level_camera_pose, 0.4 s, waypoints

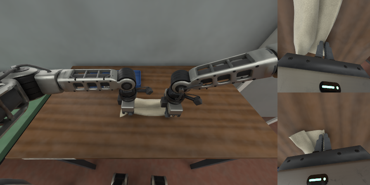R 137 435 246, 0 100 0, -2 0 -100, 5. L -40 435 259, 0 100 0, -2 0 -100, 7. Base. Head 3 49. Camera 1308, 0 75 66, 100 0 0
R534609312500600500498500400005 L490609315500600500498500400007 B500500500 E500500

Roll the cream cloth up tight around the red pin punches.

R535609312500600500498500400004 L490609315500600499499499400003
